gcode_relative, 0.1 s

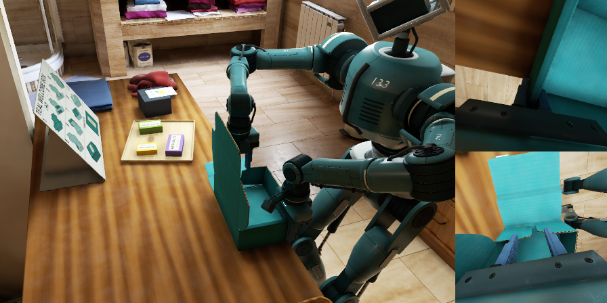R 453 -71 82, -2 0 -100, -100 -3 2, 53. L 403 174 25, 1 -1 -100, 0 -100 1, 14. Base. Camera 831 822 778, -30 -78 -55, -94 34 3

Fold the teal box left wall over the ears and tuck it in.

T1 G91 G1 X0.0 Y0.0 Z0.0 A0.0 B0.0 C0.0 S53.9
T2 G91 G1 X0.0 Y0.5 Z-0.4 A0.1 B0.0 C-0.1 S7.3
